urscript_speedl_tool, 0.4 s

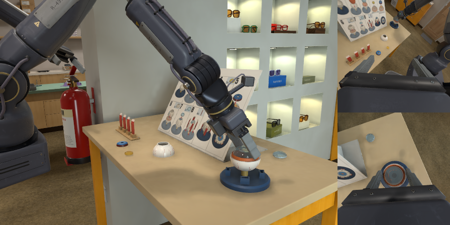R 185 235 625, 52 84 14, 27 0 -96, 68. L -360 31 978, 64 57 -51, -41 -31 -86, 110. Base. Camera 1103, -1 22 98, 100 3 0

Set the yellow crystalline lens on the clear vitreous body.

speedl(in_tool([0.022, -0.004, -0.045, 0.01, -0.01, -0.02]), a=5) # right
rq_move(153) # right
speedl(in_tool([0.000, 0.000, 0.000, 0.00, 0.00, 0.00]), a=5) # left
rq_move(0) # left
set_base([0.000, 0.000, 0.000])
